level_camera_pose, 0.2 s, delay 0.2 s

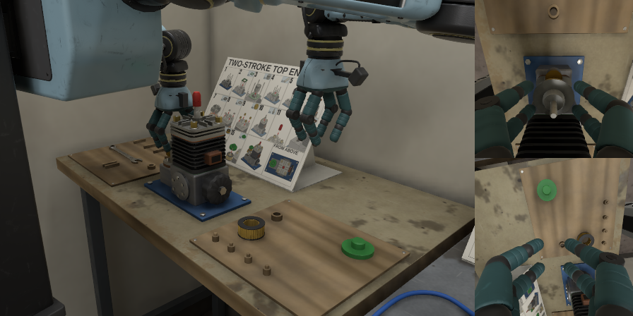R 144 217 723, -1 100 0, -84 0 -54, 26, tips 19 -20 130, 19 21 131, -19 21 131, -19 -21 131. L -146 306 954, -1 100 1, 77 1 64, 51, tips 19 33 131, 19 -34 131, -19 -33 131, -19 34 131. Base. Camera 412, 0 34 94, 100 0 0
R536554431499600500416500446026t500500500i500500500m500500500r500500500 L464576489499600501577501564051t500500500i500500500m500500500r500500500 B500500500

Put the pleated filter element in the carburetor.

R533558430499600500422499437056t500484500i500515500m500515500r500485500 L464574489499600501577501564051
